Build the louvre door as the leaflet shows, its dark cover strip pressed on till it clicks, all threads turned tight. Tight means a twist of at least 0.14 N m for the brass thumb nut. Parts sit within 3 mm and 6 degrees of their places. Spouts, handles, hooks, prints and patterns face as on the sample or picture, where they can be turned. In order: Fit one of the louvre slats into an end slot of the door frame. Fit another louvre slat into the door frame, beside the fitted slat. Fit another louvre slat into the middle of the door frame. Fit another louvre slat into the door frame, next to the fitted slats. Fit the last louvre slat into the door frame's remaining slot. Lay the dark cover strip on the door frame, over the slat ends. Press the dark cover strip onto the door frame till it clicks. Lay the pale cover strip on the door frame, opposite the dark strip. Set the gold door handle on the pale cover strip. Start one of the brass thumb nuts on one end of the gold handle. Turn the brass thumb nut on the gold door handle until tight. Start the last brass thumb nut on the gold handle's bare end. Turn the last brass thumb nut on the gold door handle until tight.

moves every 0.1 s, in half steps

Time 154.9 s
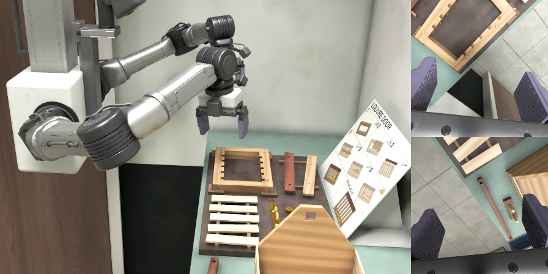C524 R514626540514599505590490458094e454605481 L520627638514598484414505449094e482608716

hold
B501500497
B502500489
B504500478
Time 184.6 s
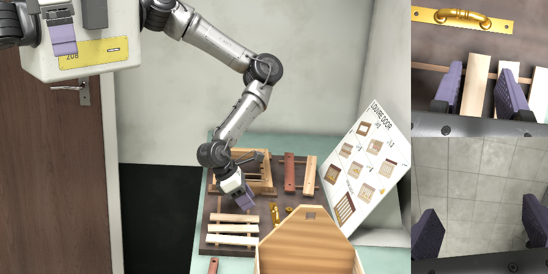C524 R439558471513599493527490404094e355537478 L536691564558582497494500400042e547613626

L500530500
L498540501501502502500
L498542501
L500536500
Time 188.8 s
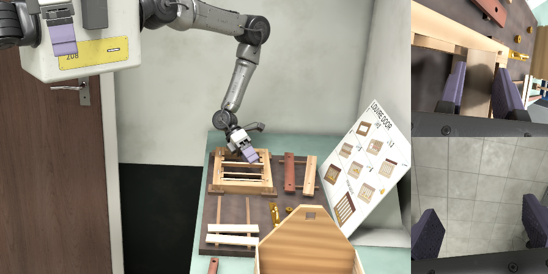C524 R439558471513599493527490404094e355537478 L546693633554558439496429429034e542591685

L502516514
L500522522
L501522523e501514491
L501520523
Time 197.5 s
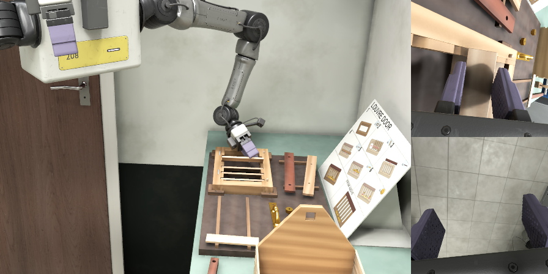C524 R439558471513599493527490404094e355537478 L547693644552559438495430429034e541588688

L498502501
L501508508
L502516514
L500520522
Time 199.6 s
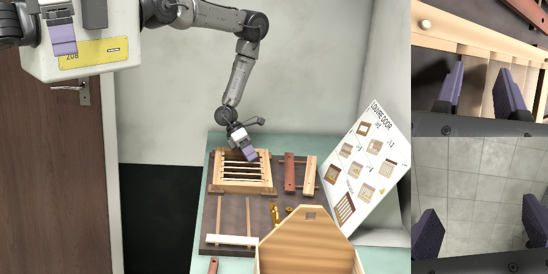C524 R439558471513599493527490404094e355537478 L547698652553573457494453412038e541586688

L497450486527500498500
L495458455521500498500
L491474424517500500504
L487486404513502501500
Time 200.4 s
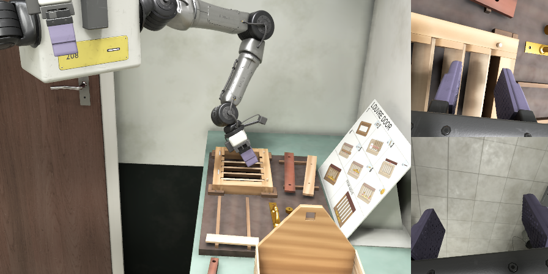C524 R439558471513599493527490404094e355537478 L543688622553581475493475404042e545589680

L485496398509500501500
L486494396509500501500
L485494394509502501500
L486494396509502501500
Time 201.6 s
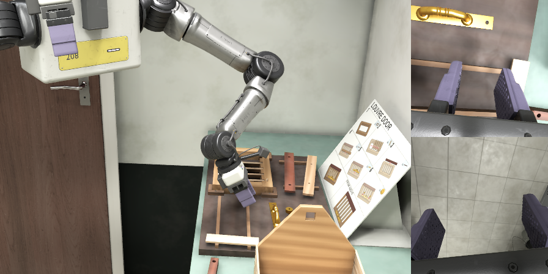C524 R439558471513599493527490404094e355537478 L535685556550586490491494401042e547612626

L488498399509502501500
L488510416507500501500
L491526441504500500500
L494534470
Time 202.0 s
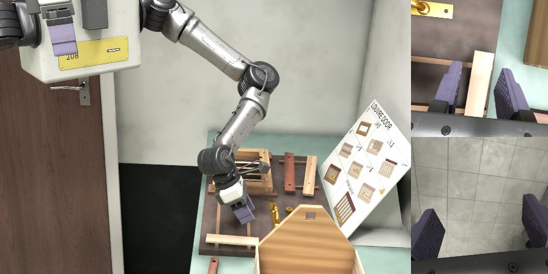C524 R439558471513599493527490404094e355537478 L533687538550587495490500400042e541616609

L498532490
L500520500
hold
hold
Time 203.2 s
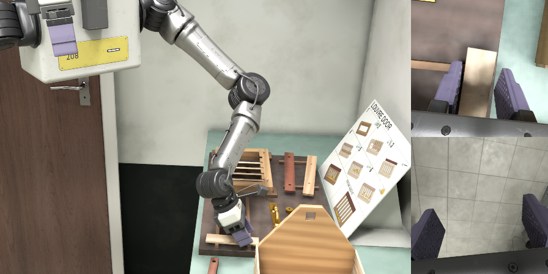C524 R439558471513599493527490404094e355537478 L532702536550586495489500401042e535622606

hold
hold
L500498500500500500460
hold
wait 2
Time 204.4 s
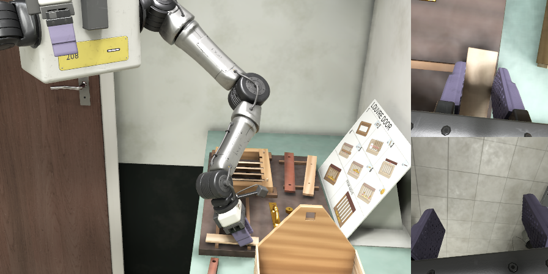C524 R439558471513599493527490404094e355537478 L532702537550586495489500401034e535622606

L503442507498500501500e529468512
L504432520496500501500
L508444551490498502500
L511468582486498502500
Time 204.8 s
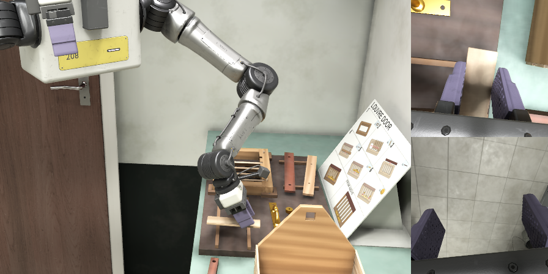C524 R439558470513599493527490404094e355537478 L533689541549587491490496401034e542616613

L513488602481498501500
L515498606479500502500
L515502606479500502500
L515502606479498502500
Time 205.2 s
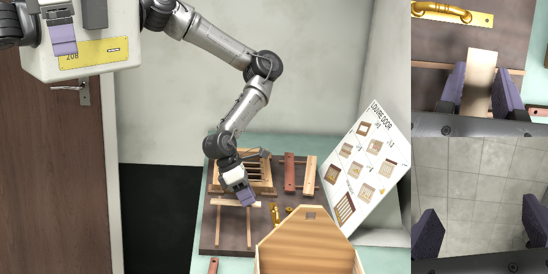C524 R439558471513599493527490404094e355537478 L536687563549585479490481402034e548612637

L515500606480498504500
L514500604480500504500
L515500606479500502500
L515500606479498502500
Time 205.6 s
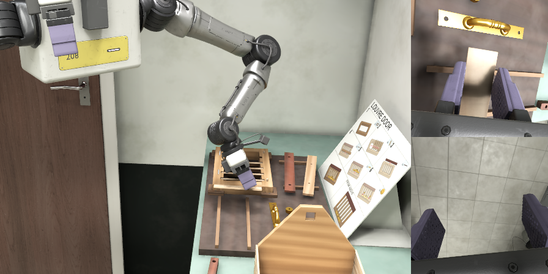C524 R439558471513599493527490404094e355537478 L539687585547582467492467406034e548604661

L515500606479498502500
L514500604479500502500
L515500606479500502500
L515498606479498502500
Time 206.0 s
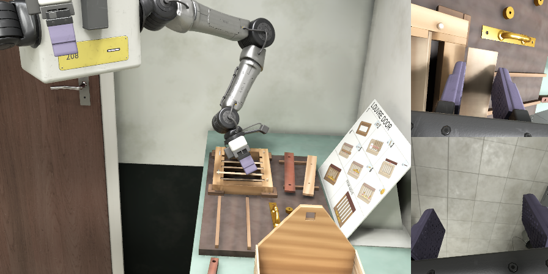C524 R439558471513599493527490404094e355537478 L541687608546576455493452412034e545593679

L515498606479498502500
L515498606479498502500
L514498604479500502500
L516498604479500502500
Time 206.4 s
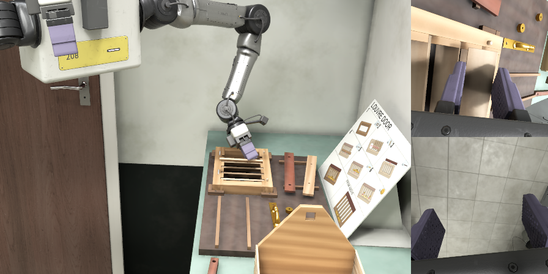C524 R439558471513599493527490404094e355537478 L544687631546569444494440420034e542582689

L515498602479498502500
L513502596481498501500
L509516570487500501500
L505530539494500500500
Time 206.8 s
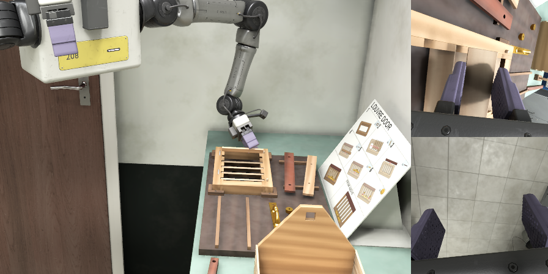C524 R439558471513599493527490404094e355537478 L547688650546562436495430428034e540579692

L502534521
L501528519
L502514514
hold
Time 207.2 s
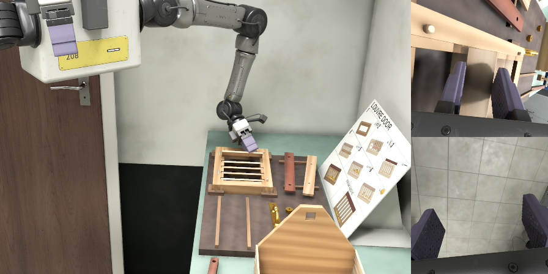C524 R439558471513599493527490404094e355537478 L547693654546562436495430429034e540584691

hold
L500508506
L500516517498498501500
L499520520
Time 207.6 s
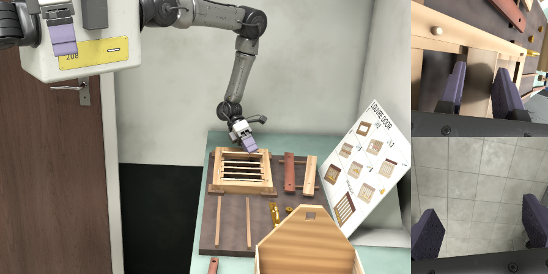C524 R439558471513599493527490404094e355537478 L547695656546561436496429429034e539586691

L500518517500500500510
L500510511500500500504
hold
hold
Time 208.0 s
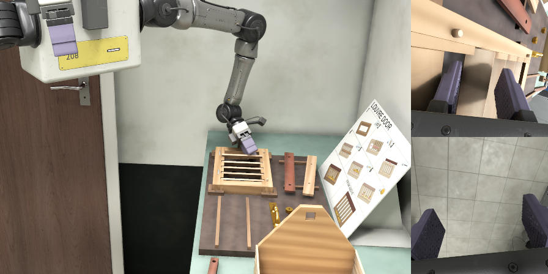C524 R439558471513599493527490404094e355537478 L547697659546561436496429430044e539588690

hold
hold
hold
hold
L500504500508500499500
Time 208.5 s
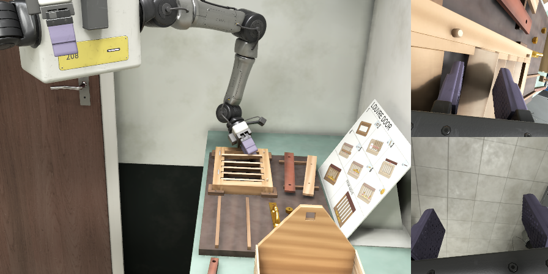C524 R439558471513599493527490404094e355537478 L547697658546561436496429430038e539588690

L501506502517500500500
L501508502527500498500
L501510504535500497500
L501512502538500498500
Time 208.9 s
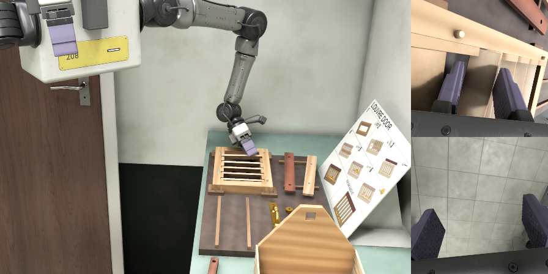C524 R439558471513599493527490404094e355537478 L547699659547571448495443418038e540586691

L501510502538500498500
L499508503540500497500
L500506504540500497500
L500500506538500498500
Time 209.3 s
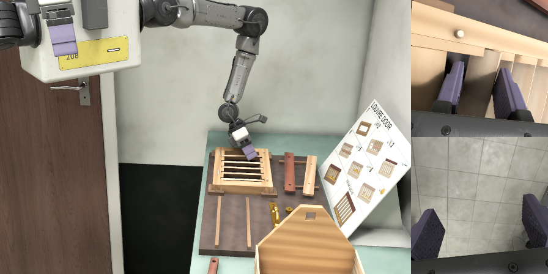C524 R439558471513599493527490404094e355537478 L547701660549582470495469405038e540584690

L501494508538500498500
L501492508540500497500
L500492506540500499500
L500494504540500499500
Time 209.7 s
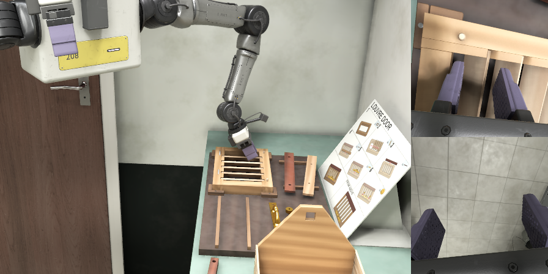C524 R439558471513599493527490404094e355537478 L548699661550587494495497400038e541583689

L500494504538500498500e509510484
L500488504535500497500
L501478502529500497500
L501460502517498500500
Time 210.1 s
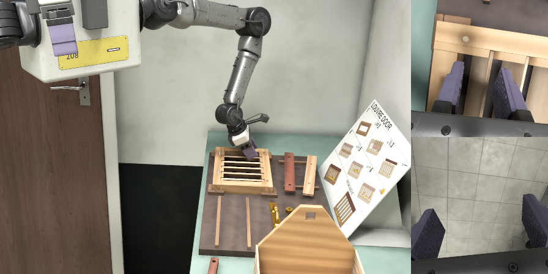C524 R439558471513599493527490404094e355537478 L547696662551584516495522402038e543585687

L505444496503494501500
L517452489493480503500
L527474483486462508505
L533492476480452510500
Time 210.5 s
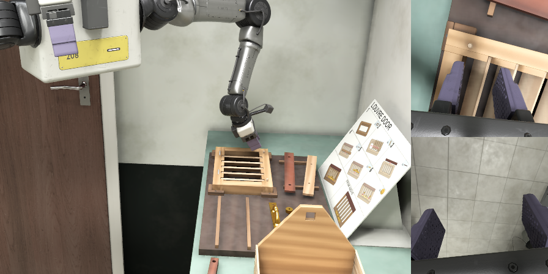C524 R439558471513599493527490404094e355537478 L550688660546587520508519402038e542577689

L538498476480448510500
L538500476480446510500
L537500474478444511500
L536498472478444511500
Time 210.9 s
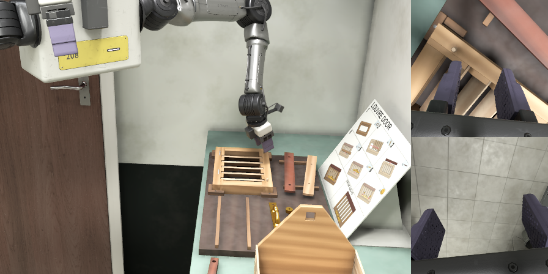C524 R439558471513599493527490404094e355537478 L558687654530593522545506411043e543576689

L537498474478446511500
L537500474478446511500
L537500474478446511500
L536500472481446512500
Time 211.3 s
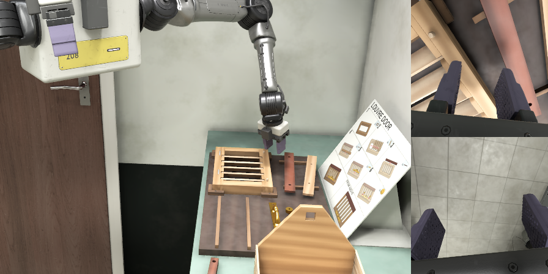C524 R439558471513599493527490404094e355537478 L566687649515598516576499435043e543576687

L537498470480446510500
L538498472478446511500
L539502474478448511500
L532514477484456509500
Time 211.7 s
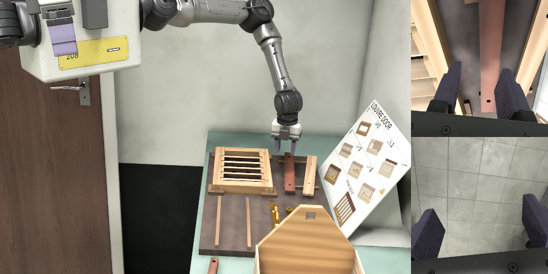C524 R439558471513599493527490404094e355537478 L574687643503600505595499470043e545578685

L522526480488468507500
L511534489493482505500
L504534499498492501500
L498522501
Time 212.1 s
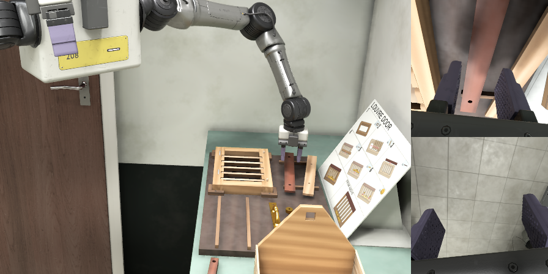C524 R439558471513599493527490404094e355537478 L578693641499600499599501486043e546584681

hold
L501500502
hold
L500502500
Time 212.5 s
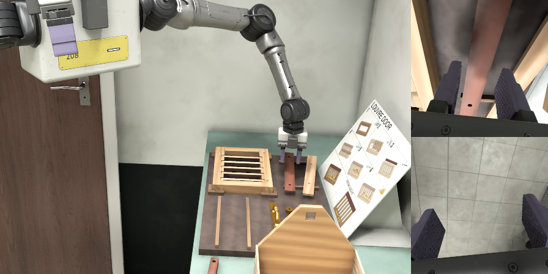C524 R439558471513599493527490404094e355537478 L577694641500600499599500486043e546584681

L502512499
L502524499
L502534499e505520481
L501536502500502500500
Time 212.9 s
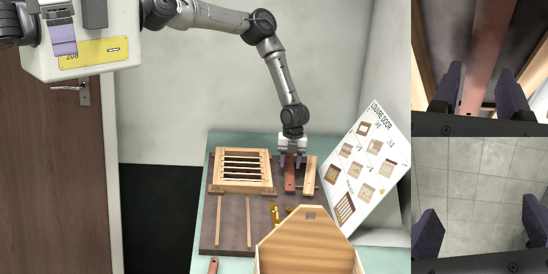C524 R439558471513599493527490404094e355537478 L578700641500600499599500486043e546587679

L502532499
L501524502
L500514500
hold
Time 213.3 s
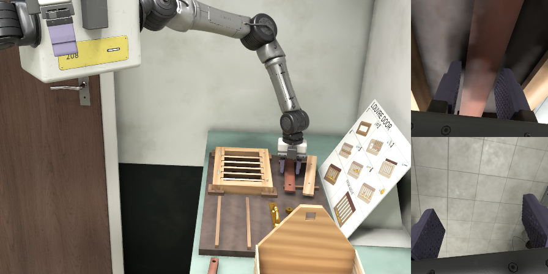C524 R439558471513599493527490404094e355537478 L578704641500600499599500485043e547591676

hold
L500500500502500499460
L500500500500500500460
L500500500500500500460
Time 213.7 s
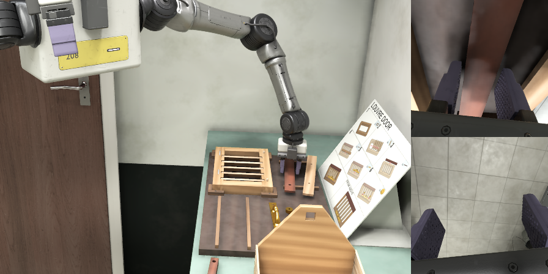C524 R439558471513599493527490404094e355537478 L578704641500600499599500485043e547591676

hold
hold
L499500498500500500464
hold
hold
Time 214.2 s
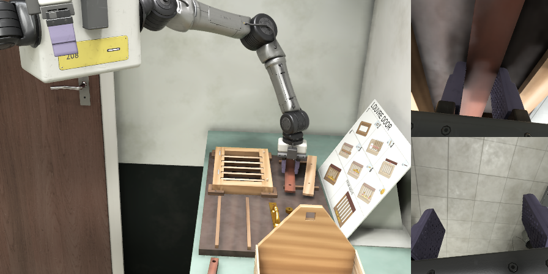C524 R439558471513599493527490404094e355537478 L578704641500600500599500485033e547591676

hold
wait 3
L500486500
L498466501
L496442501
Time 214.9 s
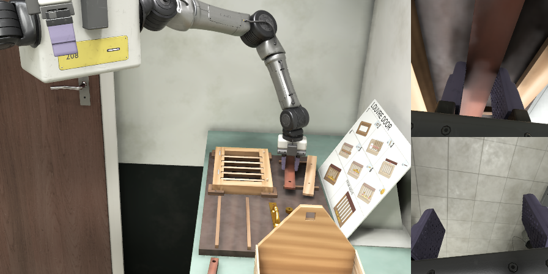C524 R439558471513599493527490404094e355537478 L577700641500600500599500485033e547589678

L487430501500498500500
L454448499500494500500
L422476499498490501500
L407496499499490503500
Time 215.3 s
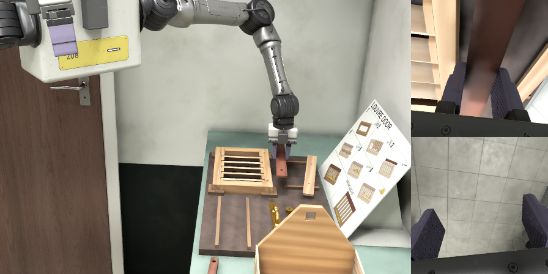C524 R439558471513599493527490404094e355537478 L566690641500600499600500490033e545580685

L416504499501490502500
L445512498
L476518499
L493514499
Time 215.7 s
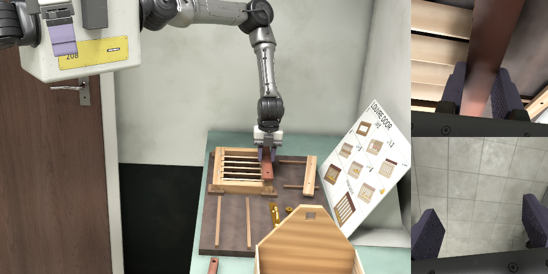C524 R439558471513599493527490404094e355537478 L557693640500600500600500493033e544580686

hold
hold
hold
L501508502
L501514502500498500500
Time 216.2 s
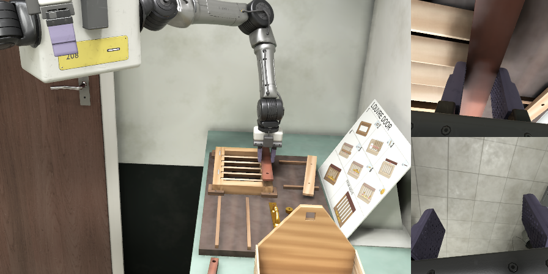C524 R439558471513599493527490404094e355537478 L556694640500600500600500493033e544580685

L500518500
L502518499
L500516500
L500512500
